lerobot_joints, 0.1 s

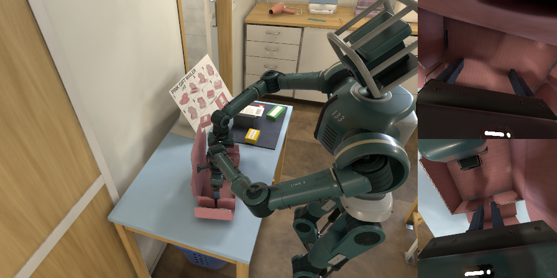R joints 73 26 -88 79 76 -82 -38, 511 -115 72, 0 0 -100, 100 5 0, 16. L joints 64 10 -84 67 66 -81 60, 502 27 15, 0 0 -100, 5 -100 0, 100. Torso joints 454. Base. Camera 317 850 1019, 19 -74 -65, -98 -20 -6
{"right_j1.pos": 73.0, "right_j2.pos": 25.5, "right_j3.pos": -88.1, "right_j4.pos": 79.4, "right_j5.pos": 75.9, "right_j6.pos": -82.2, "right_j7.pos": -38.3, "right_grip.pos": 15, "left_j1.pos": 64.2, "left_j2.pos": 10.3, "left_j3.pos": -84.3, "left_j4.pos": 66.9, "left_j5.pos": 66.1, "left_j6.pos": -81.0, "left_j7.pos": 59.9, "left_grip.pos": 91, "t1.pos": 454.1, "forward.pos": 0.0, "left.pos": 0.0, "turn_left.pos": 0.0}

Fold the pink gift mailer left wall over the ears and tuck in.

{"right_j1.pos": 72.6, "right_j2.pos": 25.2, "right_j3.pos": -88.2, "right_j4.pos": 78.3, "right_j5.pos": 75.8, "right_j6.pos": -81.8, "right_j7.pos": -38.8, "right_grip.pos": 11, "left_j1.pos": 63.3, "left_j2.pos": 9.7, "left_j3.pos": -84.9, "left_j4.pos": 65.2, "left_j5.pos": 66.0, "left_j6.pos": -80.3, "left_j7.pos": 59.1, "left_grip.pos": 91, "t1.pos": 453.0, "forward.pos": 0.0, "left.pos": 0.0, "turn_left.pos": 0.0}
